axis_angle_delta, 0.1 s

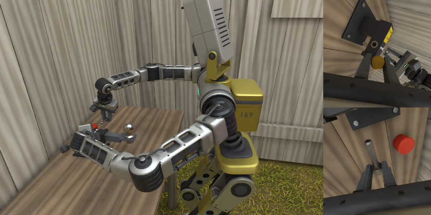R 561 -119 115, 13 -25 -96, 97 -16 17, 22. L 560 92 148, 19 -85 -49, 20 -45 87, 27. Base. Camera 172 907 729, 9 -88 -47, -100 -9 -3

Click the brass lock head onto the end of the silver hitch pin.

right position: 0.1 0.7 0.0; rotation: -1.00 -0.08 0.00 8.4; gripper: 0.0
left position: 1.0 0.9 -1.4; rotation: -0.72 0.52 0.45 9.3; gripper: 0.0
base: 0.0 0.0 0.0
